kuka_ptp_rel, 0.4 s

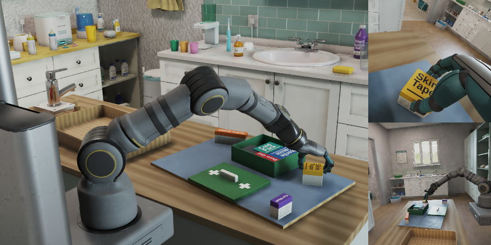R joints 48 55 38 79 -87 34 109, 610 -263 57, 34 13 -93, 37 -93 1, 53, tips 13 5 105, 18 70 105, 3 71 105. Torso joints 577. Base. Camera -587 -741 657, 74 58 -34, 61 -79 -3

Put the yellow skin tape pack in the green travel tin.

PTP_REL {A1 0.89, A2 -1.86, A3 1.51, A4 0.06, A5 2.91, A6 1.21, A7 -3.06}
GRIP(37.9)
SET_thumb({thumb_x 0.0, thumb_y 3.2, thumb_z -0.1})
SET_index({index_x 0.0, index_y -1.2, index_z 0.2})
SET_middle({middle_x 0.0, middle_y -1.5, middle_z -0.1})
